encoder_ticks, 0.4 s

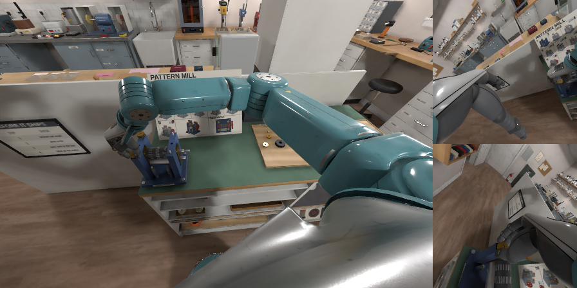R joints 90 17 -83 98 61 -67 42, 497 48 1034, 0 1 -100, 74 67 1, 15, tips 14 30 125, 24 57 125, 6 63 126. L joints 120 48 -57 110 89 -115 59, 413 230 1322, 0 0 -100, -100 0 0, 96, tips 15 12 123, 21 -106 124, 4 -106 125. Torso joints 330. Base. Head -30 48. Camera 128 -39 1384, 58 -33 -74, -50 -87 0
3073,2243,1107,3163,2743,1285,2525,15,14,30,125,24,57,125,6,63,126,3412,2592,1400,3296,3061,743,2721,96,15,12,123,21,-106,124,4,-106,125,330,0,0,2048,1707,2593

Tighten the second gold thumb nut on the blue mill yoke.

3073,2243,1108,3161,2744,1285,2526,15,14,29,125,24,58,125,6,64,126,3412,2591,1400,3295,3061,743,2721,96,15,12,123,21,-106,124,4,-106,125,330,0,0,2048,1707,2593
